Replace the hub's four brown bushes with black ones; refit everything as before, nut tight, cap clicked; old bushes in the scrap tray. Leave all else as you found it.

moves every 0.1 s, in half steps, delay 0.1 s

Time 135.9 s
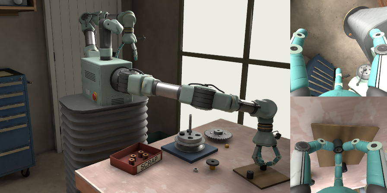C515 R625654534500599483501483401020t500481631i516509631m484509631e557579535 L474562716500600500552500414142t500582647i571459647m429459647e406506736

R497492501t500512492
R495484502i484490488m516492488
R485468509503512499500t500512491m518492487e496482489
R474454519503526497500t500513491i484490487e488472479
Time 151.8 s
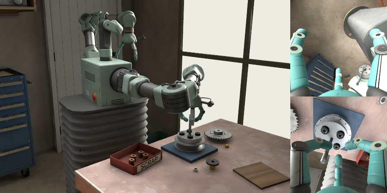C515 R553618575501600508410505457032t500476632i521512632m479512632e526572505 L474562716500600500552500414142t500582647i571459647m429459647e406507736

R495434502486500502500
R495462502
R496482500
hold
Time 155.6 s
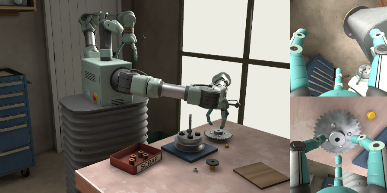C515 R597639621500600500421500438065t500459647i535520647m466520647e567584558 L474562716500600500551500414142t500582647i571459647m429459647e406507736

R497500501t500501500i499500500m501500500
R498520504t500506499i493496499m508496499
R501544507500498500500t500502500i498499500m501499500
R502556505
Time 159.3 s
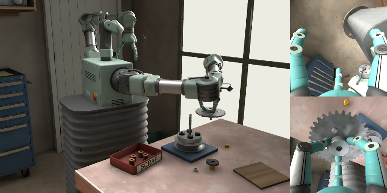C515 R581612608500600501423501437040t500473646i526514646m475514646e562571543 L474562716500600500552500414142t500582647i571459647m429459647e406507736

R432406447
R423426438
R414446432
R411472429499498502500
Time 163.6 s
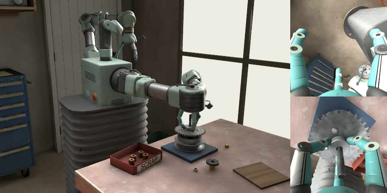C515 R553630585500600498423499436040t500474645i526514646m476515645e543575517 L474562716500600500552500414142t500582647i571459647m429459647e406507736

R496522500i462479476m534479477
hold
hold
R496510500t500522490i470483484m527484485
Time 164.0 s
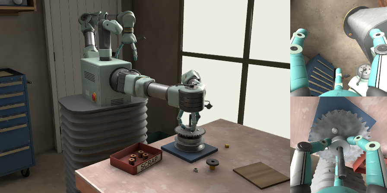C515 R553630586501600498423499437040t500474645i527514645m477515645e543576518 L473562716500600500552500414142t500582647i571459647m429459647e406507736

R495498502t500508498i489494497m510494497
R495494502t500499500i500500501m500500501
Rt500498500i501501500m498501500
R496494500t500497500i502501500m497501500
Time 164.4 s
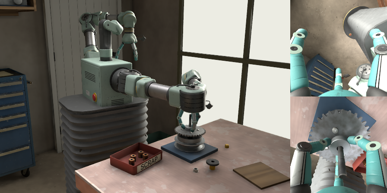C515 R553630586500600498423498436044t500472646i529515646m476516646e543576518 L474562716500600500552500414142t500582647i571459647m429459647e406507736

R496490500t500496499i502501499m497502499
R496476500503500499500t500489500i507505499m492504500
R499462497t500490501i507506500m492504501
R506458481503500499500i504504501m493503501
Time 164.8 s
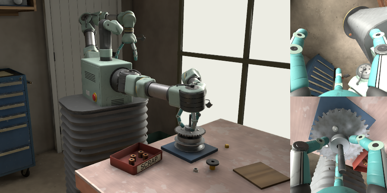C515 R553628586500600499423499436056t500464646i534518646m470518645e543575518 L474562716500600500552500414142t500582647i571459647m429459647e406507736

R516464459t500497501i500501501
R526488428
R535508404t500499500
R542526387
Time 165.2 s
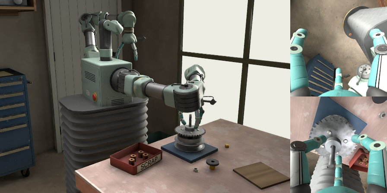C515 R557623578500600500423500436065t500460647i536521647m465520646e538574513 L474562716500600500552500414142t500582647i571459647m429459647e406507736

R545534382
R545538382
R543538386
R541542396
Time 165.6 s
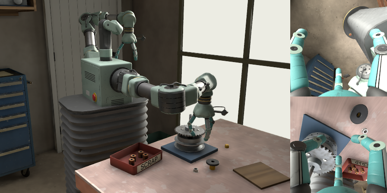C515 R565630557500600500423500436065t500459647i535520647m465520646e522572503 L474562716500600500552500414142t500582647i571459647m429459647e406507736

R536546406
R525548430e482502492
R516546455e490508493
R507530479
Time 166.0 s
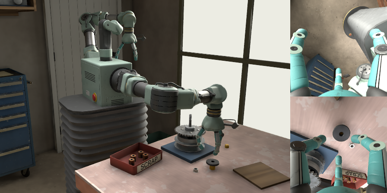C515 R571639541500600500423500436065t500459647i535520647m465520646e515570500 L474562716500600500552500414142t500582647i571459647m429459647e406507736

R501514494
hold
hold
hold
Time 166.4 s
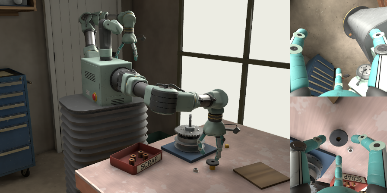C515 R572642539500600500423500436065t500459647i535520647m465520646e515571499 L474562716500600500551500414142t500582647i571459647m429459647e406507736

R498516499
R501536498502500501500
R500550500
R499546502
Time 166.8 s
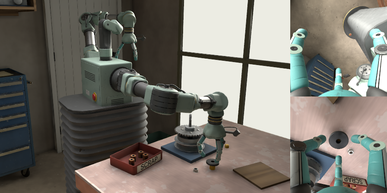C515 R572646539500600500423500436065t500459647i535520647m465520646e515572500 L474562716500600500552500414142t500582647i571459647m429459647e406507736

R497530501
hold
hold
Rt500504500i496498500m503498500
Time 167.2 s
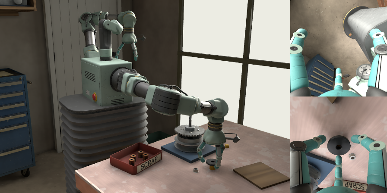C515 R572652539500600500423500436065t500459647i535520647m465520646e517572500 L474562716500600500552500414142t500582647i571459647m429459647e406507736

Rt500508500i493496500m506496500
Rt500504499i495497499m505497499
Rt500502500i498499500m502499500
Rt500502500m504498500
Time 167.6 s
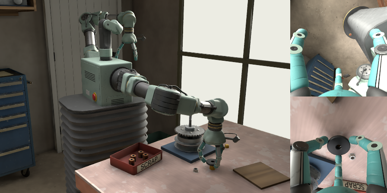C515 R572651539500600500423500436055t500464646i531518646m470517646e517572500 L474562716500600500552500414142t500582647i571459647m429459647e406507736

Ri497498500m502499500
Rt500505499i492496498m506496499
hold
R497496501t500506498i492495498m507496498
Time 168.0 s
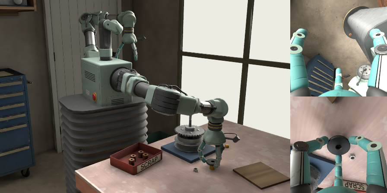C515 R572651539500600500423500436052t500466647i530517647m471517646e517572500 L474562716500600500552500414142t500582647i571459647m429459647e406507736

R497490501
R497478503
R496460509
R492442518
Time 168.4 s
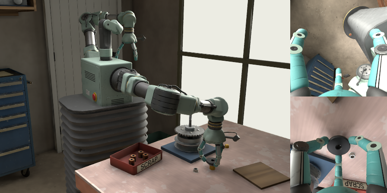C515 R572650539500600500423500436052t500466646i529517647m471517646e517572500 L474562716500600500552500414142t500582647i571459647m429459647e406507736

R483420538
R474406558
R466398575
R465400581e533504515
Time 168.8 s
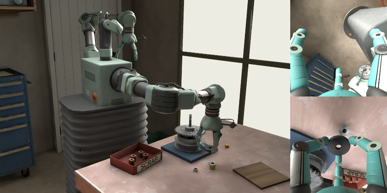C515 R569636547500600500423500436052t500466646i529517647m471517646e516571500 L474562716500600500552500414142t500582647i571459647m429459647e406507736

R465400583e545506523
R465402583e557508530
R461404586
R459410589
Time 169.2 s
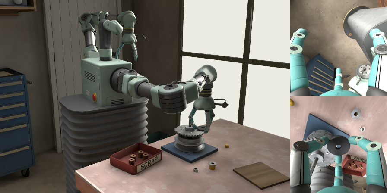C515 R563618561500600500423500436052t500466646i529517647m471517646e523571503 L474562716500600500552500414142t500582647i571459647m429459647e406507736

R457426595
R457446599
R461474586
R470496566
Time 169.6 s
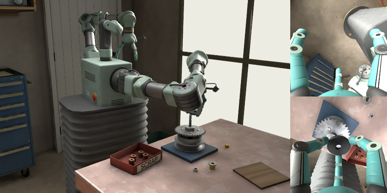C515 R556606578500600500423500436052t500466646i529517647m471517646e538572513 L474562716500600500552500414142t500582647i571459647m429459647e406507736

R481506537e527498528
R491506516
hold
hold
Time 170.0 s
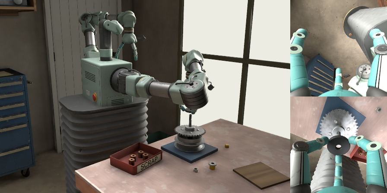C515 R553607585500600500423500436052t500466646i529517647m471517646e545572520 L474562716500600500551500414142t500582647i571459647m429459647e406507736

hold
hold
hold
hold
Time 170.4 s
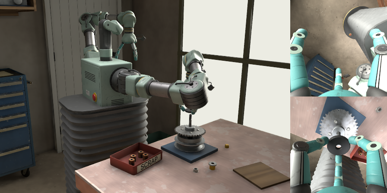C515 R553607585500600500423500436052t500466646i529517647m471517646e545572519 L474562716500600500552500414142t500582647i571459647m429459647e406507736

R498498499
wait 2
R498506499
R496514500
R496522500
R496522500t500505499i492497498m507495498
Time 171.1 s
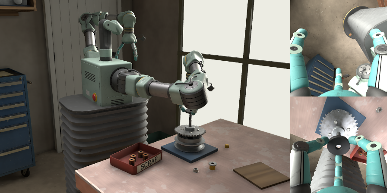C515 R554609585500600500423500436052t500466646i529517647m471517646e544572519 L474562716500600500552500414142t500582647i571459647m429459647e406507736

R498522499
R498522499
R498530499
R497540501
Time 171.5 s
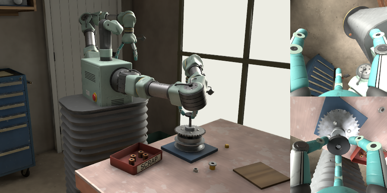C515 R553613585500600500423500436052t500466646i529518647m471516646e543573518 L474562716500600500552500414142t500582647i571459647m429459647e406507736

R496550500
R496554500
R498548499
R498536499t500504499i495496498m505497498
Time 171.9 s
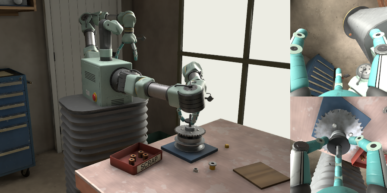C515 R553622585500600500423500436052t500466646i529518647m471516646e542575517 L474562716500600500552500414142t500582647i571459647m429459647e406507736

R498518499t500501500i498499500m502499500
Rt500499500i501501500m499500500
Rt500498500i502502500m498501500
Rt500497500i503502500m497502500
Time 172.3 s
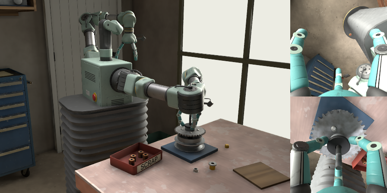C515 R553627585500600500423500436053t500465647i530518647m470517646e541576516 L474562716500600500552500414142t500582647i571459647m429459647e406507736

Rt500496500i504502500m496502500
Rt500496500i504502500m496503500
Rt500497500
hold
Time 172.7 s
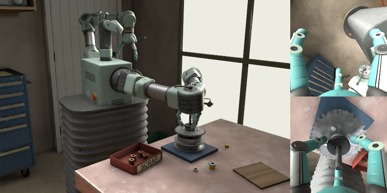C515 R553627585500600500423500436061t500461646i533520647m466519646e541576516 L474562716500600500552500414142t500582647i571459647m429459647e406507736

hold
Ri501500500
hold
R497494501
R497476501
R497452501
R497428501
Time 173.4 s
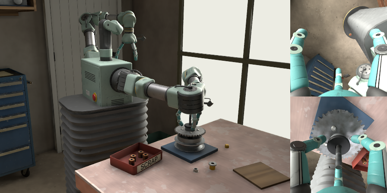C515 R553626585500600500423500436065t500460646i535521647m465520646e541576516 L474562716500600500552500414142t500582647i571459647m429459647e406507736

R497414501
R497420501
R497434501
R497460501
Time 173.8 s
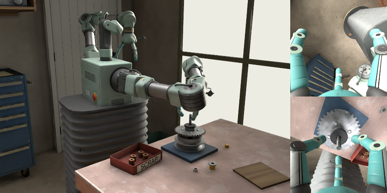C515 R553612585500600500423500436065t500460646i535521647m465520646e544573518 L474562716500600500552500414142t500582647i571459647m429459647e406507736

hold
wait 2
Rt500499500
Rt500493502i505503502m494503502
Rt500480503i517509503m483510503
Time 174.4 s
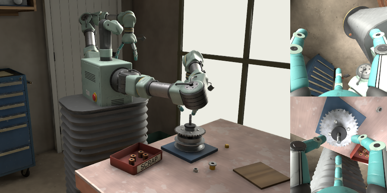C515 R553608585500600500423500436065t500459646i535521647m465520646e545572519 L474562716500600500552500414142t500582647i571459647m429459647e406507736

Rt500468502i528516502m472516502
Rt500470499i530517498m471517498
Rt500478497m479512497
Rt500489497
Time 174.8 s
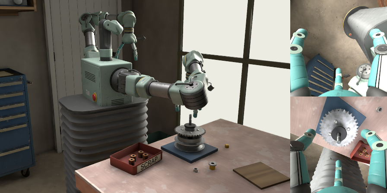C515 R553608585500600500423500436124t500429649i561535650m440535649e545572519 L474562716500600500552500414142t500582647i571459647m429459647e406507736

hold
hold
hold
R505496480t500507500i496498500m505498500
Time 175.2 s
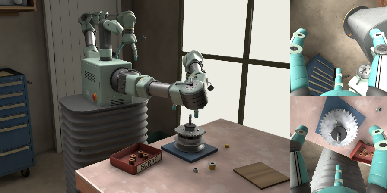C515 R553608585500600500423500436142t500418647i570541647m429541647e545572519 L474562716500600500552500414142t500582647i571459647m429459647e406507736

R514498460t500513500i490494500m511494500
R525518435t500512500i490494500
R531544417t500509500i491495500m509495500
R536566406499500497500t500506500i491495500m509495500
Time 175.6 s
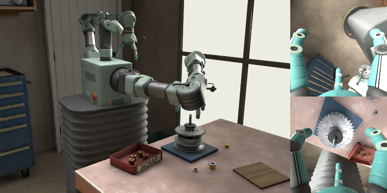C515 R556608579500600500423500436126t500430647i562536647m438536647e540572515 L474562716500600500552500414142t500582647i571459647m429459647e406507736

R537574405t500504500i491495500m510494500
R536576406t500504500i491495500m509495500
R536576406t500506500i491495500m509494500
R536576406t500508500i491495500m509494500e447496472
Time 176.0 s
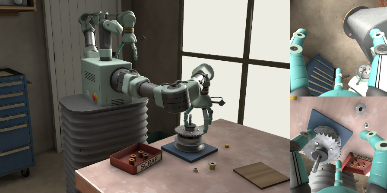C515 R562621563500600500423500436106t500436647i551530647m449530647e525571504 L474562716500600500552500414142t500582647i571459647m429459647e406507736

R535574408t500508500i491494500m510494500
R531574417t500508500i490494498m510494497
R527574431t500508500i490494494m510494493
R518568451t500508500i489494489m511494489
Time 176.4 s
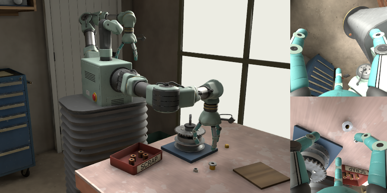C515 R569636546500600500423500436082t500446647i541523647m460523646e516570500 L474562716500600500552500414142t500582647i571459647m429459647e406507736

R510558469t500509498i489494487m511494488
R502534486t500512492i497498494m504498494
R500514496t500512490i497498496m503499496
Rt500512488i498499498
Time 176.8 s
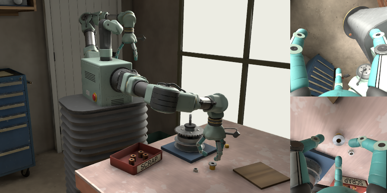C515 R572647539500600500423500436055t500458644i528516634m473516634e516570500 L474562716500600500552500414142t500582647i571459647m429459647e406507736

Rt500508497i496498497m503498497
Rt500498501i499499499m501499499
Rt500499499
Rt500501496m500500501
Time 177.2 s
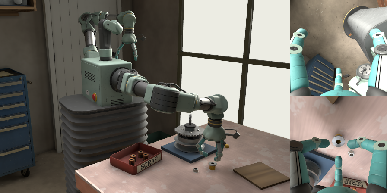C515 R572647539501600500423500436044t500468636i526515632m474515632e516571500 L474562716500600500552500414142t500582647i571459647m429459647e406507736

R497504501t500502498i498499499m502499500
R497520501499500502500t500504499i494497498m506497498
R497538501t500500499i500501500m500500501
R499546502t500501499i502501501m498501501
